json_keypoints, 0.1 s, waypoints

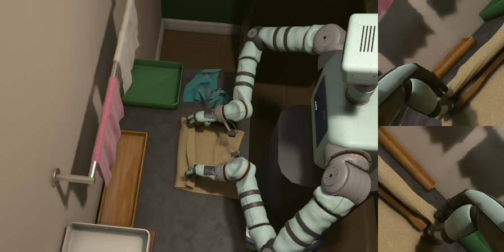R 467 -75 44, 40 3 -92, 92 1 40, 17, tips 13 24 104, 18 53 105, 3 54 105. L 451 125 45, 40 -1 -92, -92 -1 -40, 17, tips 13 -24 104, 18 -54 105, 4 -54 105. Base. Camera 439 671 1471, 3 -46 -89, -100 -9 2
{"right": {"points": [419.0, -78.6, 154.2, 449.9, -75.6, 36.8, 483.6, -75.3, 51.4], "thumb": [12.8, 24.4, 104.4], "index": [17.6, 52.9, 105.4], "middle": [3.2, 54.5, 105.3]}, "left": {"points": [402.6, 126.1, 154.7, 434.1, 124.7, 37.4, 467.9, 124.9, 52.3], "thumb": [13.0, -24.4, 104.3], "index": [17.7, -54.3, 105.4], "middle": [3.6, -53.7, 104.8]}, "base": [0.0, 0.0, 0.000]}

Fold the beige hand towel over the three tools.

{"right": {"points": [419.1, -77.5, 155.3, 445.9, -75.4, 36.3, 486.0, -74.9, 53.4], "thumb": [12.6, 21.7, 104.2], "index": [18.3, 60.1, 104.2], "middle": [3.3, 56.2, 104.5]}, "left": {"points": [404.0, 126.8, 154.7, 432.6, 124.6, 36.4, 470.3, 124.9, 52.6], "thumb": [13.1, -22.5, 104.3], "index": [17.7, -56.3, 105.4], "middle": [3.3, -56.5, 104.9]}, "base": [-0.2, 0.0, 0.000]}
